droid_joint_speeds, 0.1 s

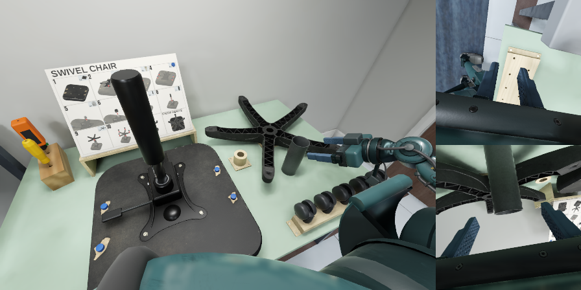R joints 129 131 -131 111 -81 44 -46, 364 -495 178, 79 25 -56, -32 95 -2, 95. L joints 46 121 -78 131 90 -56 -78, 198 473 160, 0 0 -100, 100 0 0, 30. Torso joints 257. Base. Head -22 44. Camera 106 -32 589, 67 -28 -69, -38 -92 0

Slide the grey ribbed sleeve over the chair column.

[0.03, -0.05, -0.07, -0.05, 0.01, -0.05, -0.02, 0.14, 0.00, 0.00, 0.00, 0.00, 0.00, 0.00, 0.00, 0.73, 0.001, 0.000, 0.000, 0.00, 0.00, 0.00]
